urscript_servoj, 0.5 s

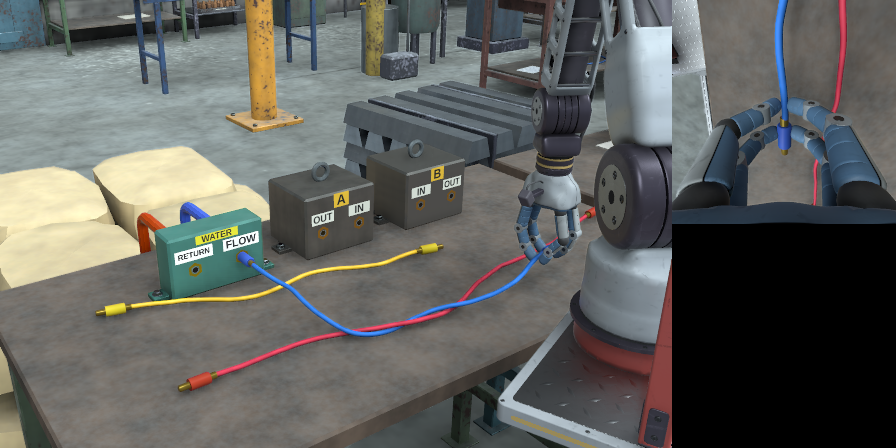R joints 51 27 139 0 14 -42, 475 -278 906, 0 0 -100, 99 -16 0, 5, tips 19 -10 147, 18 11 147, -18 14 146, -18 -13 146. Torso joints 472. Camera 86 911 1490, 52 -75 -40, -82 -57 -1
servoj([0.8921, 0.4674, 2.4304, 0.0077, 0.2391, -0.7363])
rq_move(246)
set_thumb([0.019, -0.010, 0.147])
set_index([0.018, 0.011, 0.147])
set_middle([-0.018, 0.014, 0.146])
set_ring([-0.018, -0.013, 0.146])
set_torso([0.472])

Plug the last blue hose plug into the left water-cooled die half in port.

servoj([0.6146, 0.4710, 2.2587, 0.0074, 0.4129, -1.0341])
rq_move(255)
set_thumb([0.019, 0.020, 0.128])
set_index([0.018, -0.031, 0.118])
set_middle([-0.018, -0.026, 0.121])
set_ring([-0.018, 0.025, 0.121])
